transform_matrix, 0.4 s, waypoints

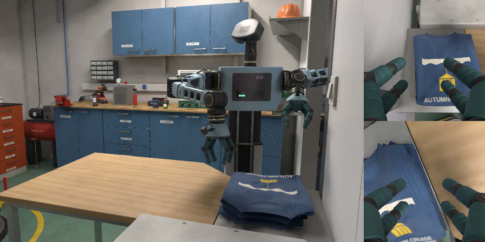R 600 -192 175, 13 6 -99, -60 -79 -13, 49, tips 18 -33 131, 19 32 131, -19 32 131, -19 -32 131. L 498 114 300, 71 -19 -68, -26 -96 0, 50, tips 19 33 131, 19 -33 131, -19 -33 131, -19 33 131. Base. Camera 1689 -268 493, -99 -6 -16, -6 100 0
right matrix: 0.786 -0.604 0.133 0.600 -0.614 -0.787 0.061 -0.192 0.068 -0.130 -0.989 0.175; gripper: 0.049; thumb: 0.018 -0.033 0.131; index: 0.019 0.032 0.131; middle: -0.019 0.032 0.131; ring: -0.019 -0.032 0.131
left matrix: 0.659 -0.263 0.705 0.498 -0.181 -0.965 -0.190 0.114 0.730 -0.002 -0.683 0.300; gripper: 0.050; thumb: 0.019 0.033 0.131; index: 0.019 -0.033 0.131; middle: -0.019 -0.033 0.131; ring: -0.019 0.033 0.131
base: 0.000 0.000 0.000

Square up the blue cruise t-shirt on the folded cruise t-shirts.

right matrix: 0.954 -0.242 0.177 0.646 -0.262 -0.960 0.098 -0.171 0.147 -0.140 -0.979 0.104; gripper: 0.048; index: 0.019 0.033 0.131; middle: -0.019 0.033 0.131
left matrix: 0.658 -0.263 0.705 0.498 -0.181 -0.965 -0.191 0.114 0.731 -0.002 -0.683 0.300; thumb: 0.019 0.032 0.131; index: 0.019 -0.034 0.131; ring: -0.019 0.034 0.131
